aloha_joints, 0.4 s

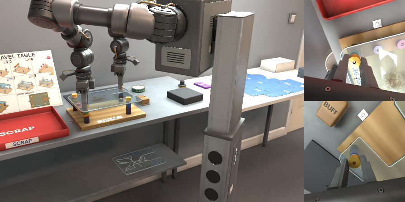R joints 91 8 -109 102 -71 -3 155, 460 -63 956, 0 0 -100, -47 88 0, 25. L joints 100 30 -126 118 -58 -6 -155, 441 231 956, 0 0 -100, 52 -85 0, 23. Torso joints 840. Base. Camera -404 1159 1453, 45 -82 -36, -87 -49 2
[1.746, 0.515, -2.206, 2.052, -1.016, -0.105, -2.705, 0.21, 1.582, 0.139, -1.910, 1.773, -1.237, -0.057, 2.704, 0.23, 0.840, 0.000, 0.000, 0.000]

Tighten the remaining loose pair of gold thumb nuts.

[1.744, 0.510, -2.220, 2.044, -1.001, -0.107, -2.938, 0.16, 1.562, 0.143, -1.898, 1.763, -1.250, -0.071, 2.915, 0.15, 0.840, 0.000, 0.000, 0.000]
